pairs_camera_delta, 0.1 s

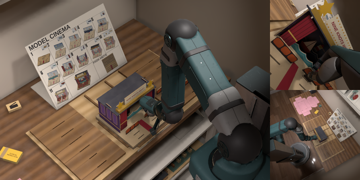R 52 88 1716, 4 36 93, -65 -70 30, 0, tips 16 39 124, 16 52 126, 6 45 62. Base. Camera 1380, 0 -69 -73

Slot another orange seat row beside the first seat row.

position x=+0 y=+0 z=+0 rotation rx=+0.0 ry=+0.0 rz=-0.4 thumb thumb_x=+2 thumb_y=+7 thumb_z=-2 index index_x=+2 index_y=-9 index_z=-3 middle middle_x=+0 middle_y=+0 middle_z=+0 | base forward=+0 left=+0 turn_left=+0.0
